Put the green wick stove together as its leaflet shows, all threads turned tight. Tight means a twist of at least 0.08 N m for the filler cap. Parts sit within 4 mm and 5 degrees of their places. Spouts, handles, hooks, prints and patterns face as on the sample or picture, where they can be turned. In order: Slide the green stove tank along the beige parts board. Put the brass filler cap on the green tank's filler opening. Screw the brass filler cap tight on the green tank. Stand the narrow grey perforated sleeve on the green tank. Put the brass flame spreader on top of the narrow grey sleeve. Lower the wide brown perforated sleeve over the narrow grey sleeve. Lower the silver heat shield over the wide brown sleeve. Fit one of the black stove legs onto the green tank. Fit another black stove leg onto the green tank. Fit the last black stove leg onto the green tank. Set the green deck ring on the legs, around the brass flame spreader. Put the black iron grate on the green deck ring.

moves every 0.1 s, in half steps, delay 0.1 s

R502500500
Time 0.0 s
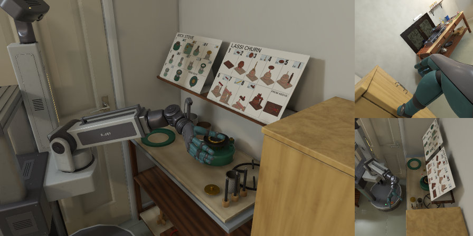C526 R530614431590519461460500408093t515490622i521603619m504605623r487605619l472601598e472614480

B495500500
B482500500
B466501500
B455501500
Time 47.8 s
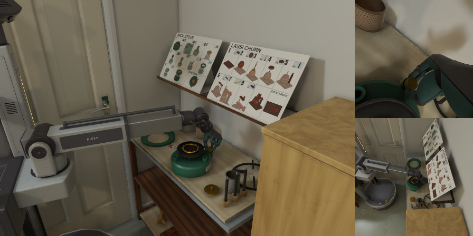C526 R538691548484598492585518550023t515527622i524564623m506565622r492528565l483531557e500636528

R502498496500548500500
R502498494500548500500
R500500494500548500500
R500500494498546502500
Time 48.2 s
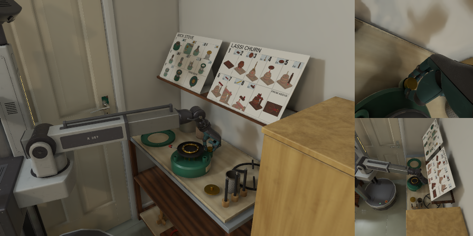C526 R538691547483598498598517513023t516526622i524564623m506564622r492528565l483531557e497636532

R500498496498542502500t500518494i498489497m500496498r500501498l501500500
R500498496498536500500
R500500496500526500500
R502500496500518500500
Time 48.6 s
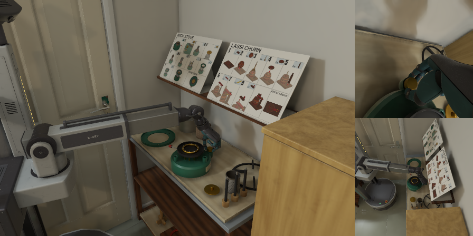C526 R538691547483598503597517484023t515527622i524565623m506565622r493529564l483531557e496636537

R500498496500510502500
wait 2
Rt501513496i499491498m500496499
Rt500504499i500497500m500499500r500500499
Rt500499500i500501500m500501500r500499500
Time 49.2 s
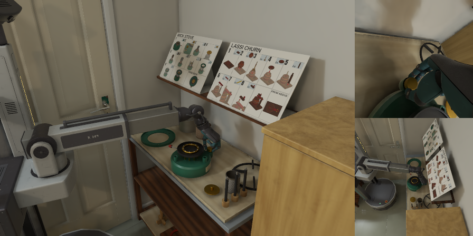C526 R538691547483598504596518478023t515527622i525565623m506565622r493529564l483531557e496636539

Rr499500500
R502500498t500499500i499502500m500501500r500501500
Ri499501500m500501500r500501500
Rt500498500i500505500m500503500
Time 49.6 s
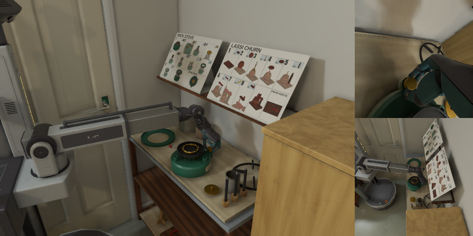C526 R538691547482598504596518478027t515524622i524567623m506566622r493529565l483531557e496636538

Rt499494499i500510499m500507500r499500503l500500502
Rt499492499m500510500r499501505l499500508
Rt500495500m500507501r499501506l499500506
Rt500498500m500504501r499501506l500501509
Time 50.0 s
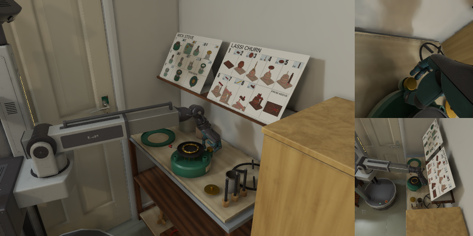C526 R538691547482598504596518478042t515518622i524576623m506574622r492530569l482530561e496636538

Rr500501503
Rt500501500r500501503l500502505
Rr500501503l500502504
Rl500501502
Rl500501502
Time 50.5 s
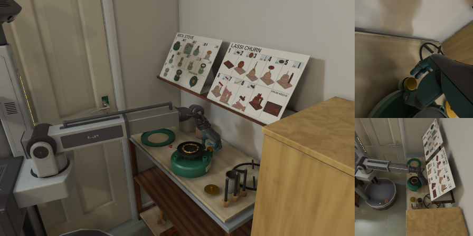C526 R538691547482598504596518478044t515518622i524577623m506577623r492532576l482532569e496636538

Rr500500501
hold
R500500500500492500500
R500500500500482500500l501500501
R502500500500470500500
R502500500500458500500
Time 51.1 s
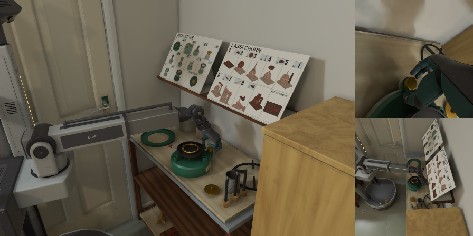C526 R538691547482598503597518485044t515518622i524577623m506577623r492532578l482533570e496636538

R502500502500448500500
R500500502500440500500
R500500502500438500500
R500500500500438500500
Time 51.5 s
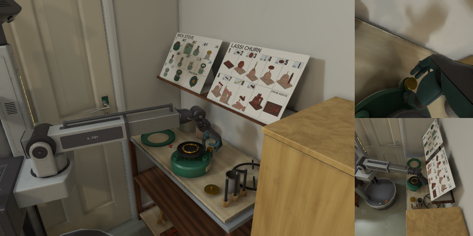C526 R538691547482598496596518521044t515518622i524577623m506577623r492532578l482532571e498636532

R500500500502438500500
R500500502502436500500
R500500500500436500500
R500500500500438500500
